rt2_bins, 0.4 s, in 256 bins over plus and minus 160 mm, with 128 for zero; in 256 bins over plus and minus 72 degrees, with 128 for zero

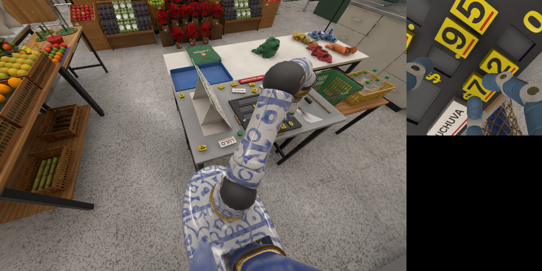R 359 -441 68, -1 0 -100, -100 -8 1, 46, tips 0 -56 146, 16 9 147, -16 10 147. Base. Camera 7 129 670, 52 -17 -84, -30 -95 0

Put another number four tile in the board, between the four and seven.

0 101 207 137 128 128 162 171 128 128 128 128 128 128 128 128 128 128 128 128
